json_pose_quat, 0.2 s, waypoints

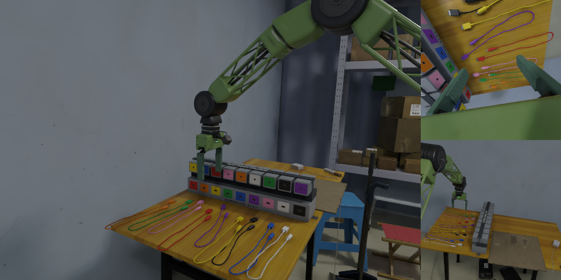R 965 -46 185, 0 0 -100, 0 100 0, 104. Base. Camera 457 751 472, 53 -83 -18, -84 -54 1
{"arm": {"position": [0.965, -0.046, 0.185], "rotation": [0.000, 0.000, -1.000, 0.000], "gripper": 0.104}, "base": [0.000, 0.000, 0.000]}

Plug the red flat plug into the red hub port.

{"arm": {"position": [0.965, -0.046, 0.177]}}
